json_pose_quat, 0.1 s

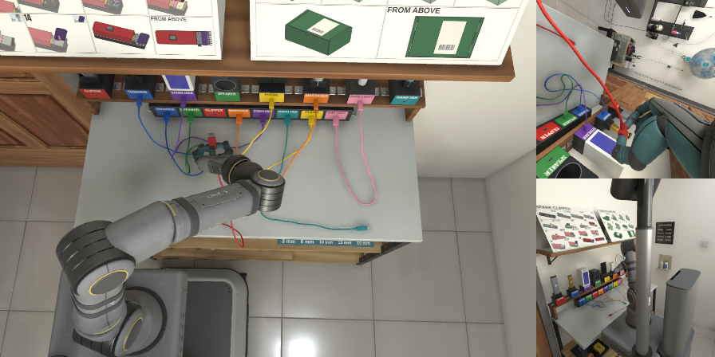R 437 -175 282, 85 10 -51, -15 99 -6, 6, tips 14 26 90, 15 51 92, 6 38 53. Base. Camera 95 -307 1145, 29 1 -96, 2 -100 0
{"arm": {"position": [0.437, -0.175, 0.282], "rotation": [0.494, -0.080, 0.865, 0.013], "gripper": 0.006, "thumb": [0.014, 0.026, 0.090], "index": [0.015, 0.051, 0.092], "middle": [0.006, 0.038, 0.053]}, "base": [0.000, 0.000, 0.000]}

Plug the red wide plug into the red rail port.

{"arm": {"position": [0.463, -0.172, 0.212], "rotation": [0.464, -0.059, 0.884, 0.009], "gripper": 0.000, "thumb": [0.017, 0.046, 0.078], "index": [0.019, 0.032, 0.078]}}
